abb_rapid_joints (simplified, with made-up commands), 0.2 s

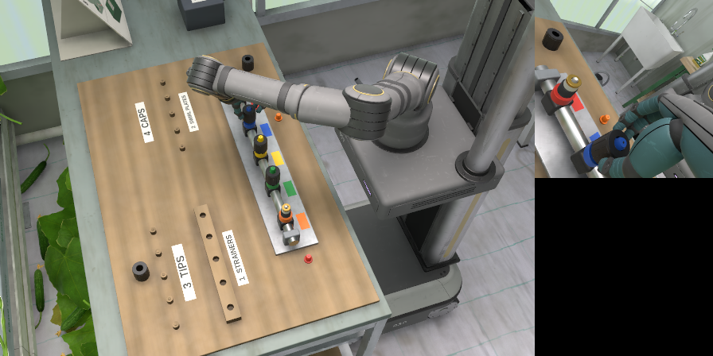R joints 134 -62 96 93 29 101 117, 392 -97 104, 0 0 -100, -95 -31 0, 30, tips 14 17 105, 21 59 105, 6 59 105. Torso joints 510. Base. Camera 626 767 1135, -17 -54 -82, -95 30 0
MoveAbsJ [134.0,-61.6,95.8,93.3,28.9,100.5,116.6], v10, fine, tool0;
g_MoveTo 29.9;
Set_thumb [13.8,16.7,104.6];
Set_index [20.8,59.4,105.0];
Set_middle [5.5,59.0,105.2];
Set_torso [509.7];
Set_base [0.0,0.0,0.0];

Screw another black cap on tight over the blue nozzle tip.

MoveAbsJ [120.2,-57.0,93.3,105.0,21.0,81.0,96.4], v300, fine, tool0;
g_MoveTo 36.4;
Set_thumb [12.8,14.7,104.5];
Set_index [19.8,63.3,104.9];
Set_middle [5.5,63.8,105.2];
Set_base [-0.2,0.0,0.0];
